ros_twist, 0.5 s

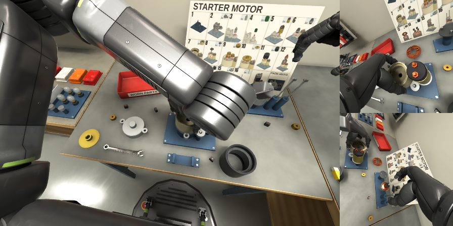R 460 -272 1064, 0 0 -100, 56 83 0, 62, tips 15 8 124, 23 85 125, 6 86 125, -10 40 66, -21 39 59. L 357 1 924, 1 -2 -100, -89 -46 0, 85, tips 15 2 125, 23 -98 127, 6 -96 125, -10 -43 56, -22 -41 51. Base. Camera 138 12 1268, 53 12 -84, 17 -98 -3

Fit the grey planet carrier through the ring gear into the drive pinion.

right_twist: {linear: {x: 0.000, y: 0.000, z: 0.000}, angular: {x: 0.00, y: 0.00, z: 0.00}}
right_gripper: {position: 0.062}
right_thumb: {thumb_x: 0.000, thumb_y: 0.000, thumb_z: 0.000}
right_index: {index_x: 0.000, index_y: 0.000, index_z: 0.000}
right_middle: {middle_x: 0.000, middle_y: 0.000, middle_z: 0.000}
right_ring: {ring_x: 0.000, ring_y: 0.000, ring_z: 0.000}
right_little: {little_x: 0.000, little_y: 0.000, little_z: 0.000}
left_twist: {linear: {x: 0.000, y: 0.000, z: 0.022}, angular: {x: 0.00, y: 0.00, z: 0.00}}
left_gripper: {position: 0.096}
left_thumb: {thumb_x: 0.000, thumb_y: 0.002, thumb_z: 0.000}
left_index: {index_x: 0.000, index_y: -0.009, index_z: -0.002}
left_middle: {middle_x: 0.002, middle_y: -0.001, middle_z: 0.000}
left_ring: {ring_x: 0.000, ring_y: 0.004, ring_z: 0.011}
left_little: {little_x: 0.001, little_y: 0.002, little_z: 0.009}
cmd_vel: {linear: {x: 0.000, y: 0.000}, angular: {z: 0.000}}
